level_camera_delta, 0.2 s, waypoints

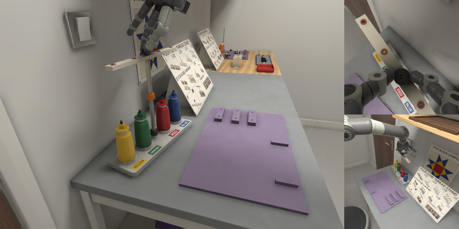R -72 78 614, -47 86 -20, -38 1 93, 24, tips 0 -24 178, 30 126 155, 0 23 179, -30 126 155. Base. Camera 404, -2 44 90, 100 4 0

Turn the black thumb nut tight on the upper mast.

R500500498501535500485t500504499i500499501m500496499r500500500 B500500500
